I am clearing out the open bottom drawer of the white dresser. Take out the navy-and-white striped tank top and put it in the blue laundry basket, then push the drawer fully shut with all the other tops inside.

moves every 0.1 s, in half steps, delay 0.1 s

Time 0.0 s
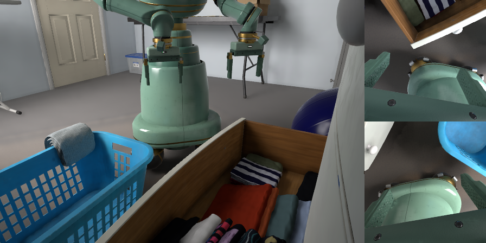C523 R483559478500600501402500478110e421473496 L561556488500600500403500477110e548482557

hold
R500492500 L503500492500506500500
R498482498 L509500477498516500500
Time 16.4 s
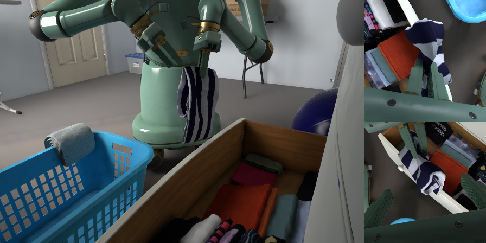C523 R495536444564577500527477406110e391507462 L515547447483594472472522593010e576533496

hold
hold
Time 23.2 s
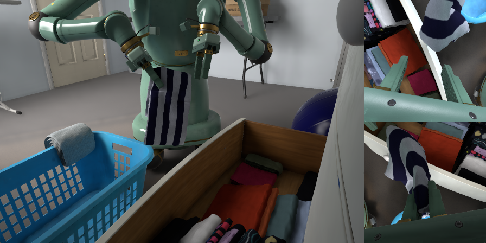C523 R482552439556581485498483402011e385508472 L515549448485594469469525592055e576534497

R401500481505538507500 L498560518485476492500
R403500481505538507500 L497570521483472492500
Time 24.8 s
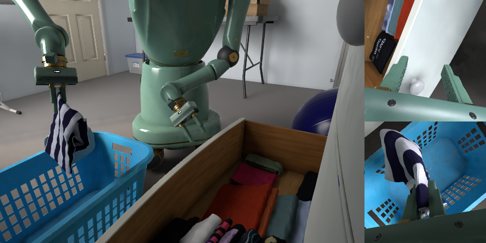C523 R406569426506593464416485448011e368463480 L516609461550565443432571521055e549541518

R484612498503518504500 L500516500496494499500
R494612501501516504500
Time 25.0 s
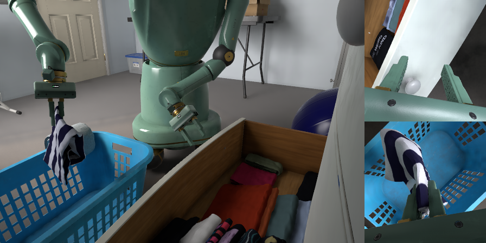C523 R403581425502594465412485454011e368474481 L516612461553563443433572517055e544540517

R500614500501516504500
R500614500501516504500
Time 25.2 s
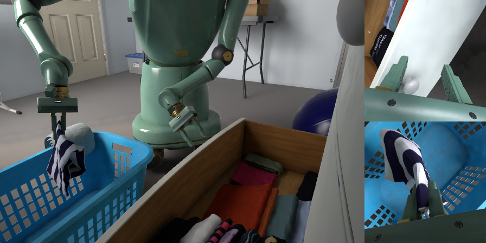C523 R402593425499594466410484459011e370486482 L516612461553563443432572516055e543540517

R500614502503516504500
R500614502501516506500
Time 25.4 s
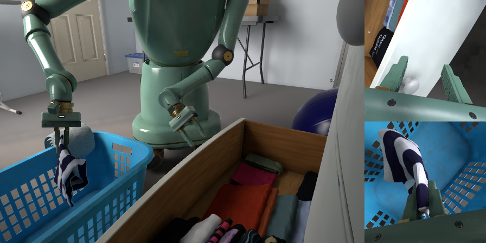C523 R402605425496594467408483464011e374498484 L516612461553563443432572516055e543540517

R502612500501516506500
R500614500501516504500
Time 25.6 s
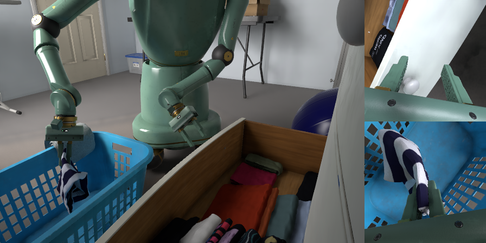C523 R402617426493594468407482469011e380508484 L516612461553563443432572516055e543540517

R500606500503516504500
R500598502503514504500
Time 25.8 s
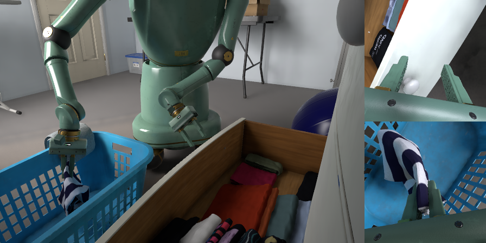C523 R402629425490595469405481474011e388518484 L516612461553563443432572516055e543540517

R502586502501512504500
R502570502500510502500
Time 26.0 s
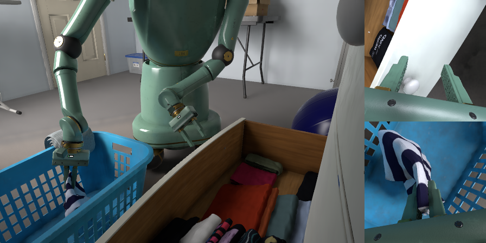C523 R401639426487595471404481479011e398525482 L516612461553563443432572516055e543540517

R504554501500508502500
R502536498500506502500
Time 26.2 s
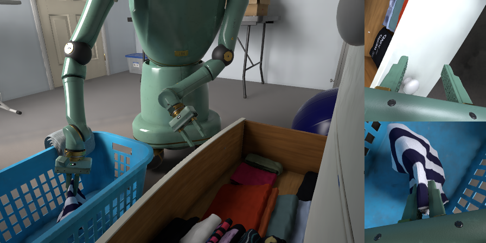C523 R402646426486595471404480482011e407530478 L516612461553563443432572516055e543540517

R499518496
hold
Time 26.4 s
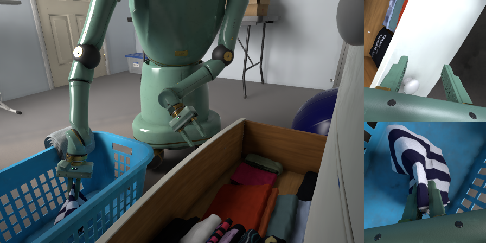C523 R402649426485595472404480483011e416533475 L516612461553563443432572516055e543540517

hold
hold
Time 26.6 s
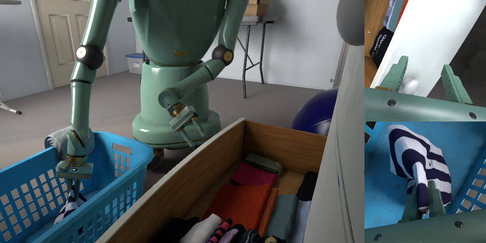C523 R402650426485595472404480483011e419533473 L516612461553563443432572516055e543540517

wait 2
R500498500
hold
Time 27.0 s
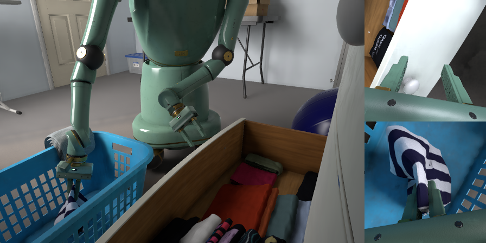C523 R402650426485595472404480483011e419533473 L516612461553563443432572516055e543540517

hold
hold
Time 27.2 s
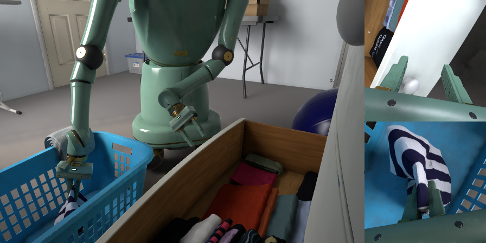C523 R402650426485595472404479483011e419533473 L516612461553563443432572516055e543540517

hold
R500498500500500500540 L500498502500500500460
R500494500500500500540 L500498502500500500460
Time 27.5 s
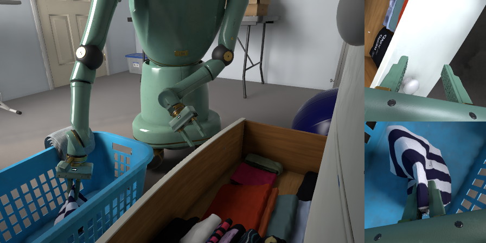C523 R402650426485595472404480483011e419533473 L516612461553563443432572516055e543540517

R501488504500502500540 L502500500500500500460
R501478504500502500540e446484519 L500500500500500500485
